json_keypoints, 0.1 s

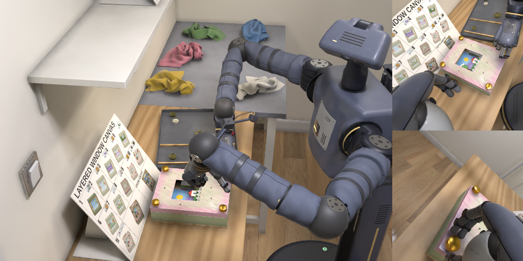R 406 -85 88, 0 0 -100, 18 98 0, 28, tips 14 25 124, 24 68 125, 6 69 125, -10 42 58, -22 41 54. L 502 211 306, -45 0 -90, -57 77 29, 77, tips 15 -1 124, 24 -92 126, 6 -93 125, -10 -40 66, -21 -39 60. Base. Camera 653 1139 1165, -9 -81 -59, -99 13 -2
{"right": {"points": [406.4, -84.5, 208.2, 401.9, -108.5, 88.3, 410.6, -60.9, 88.2], "thumb": [14.0, 25.1, 124.3], "index": [23.9, 68.5, 125.1], "middle": [6.5, 68.5, 125.1], "ring": [-9.8, 41.9, 58.4], "little": [-21.9, 41.3, 53.8]}, "left": {"points": [555.7, 210.3, 413.7, 474.5, 247.9, 320.1, 530.0, 173.3, 292.3], "thumb": [15.3, -0.5, 124.4], "index": [24.2, -92.4, 125.5], "middle": [6.5, -92.7, 125.4], "ring": [-9.9, -40.2, 65.9], "little": [-21.2, -38.6, 59.7]}, "base": [0.0, 0.0, 0.000]}

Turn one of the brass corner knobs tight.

{"right": {"points": [405.5, -84.6, 219.1, 401.0, -109.0, 99.1, 409.8, -60.3, 99.1], "thumb": [14.8, 24.0, 124.3], "index": [23.9, 68.6, 125.1], "middle": [6.5, 69.4, 125.1], "ring": [-9.8, 40.9, 64.4], "little": [-20.9, 39.3, 57.8]}, "left": {"points": [555.7, 210.5, 413.7, 474.4, 248.2, 320.2, 530.1, 173.3, 292.3], "thumb": [15.4, 0.3, 124.4], "index": [24.1, -92.9, 125.5], "middle": [6.4, -92.5, 125.3], "ring": [-9.9, -40.1, 65.6], "little": [-20.6, -38.8, 59.0]}}
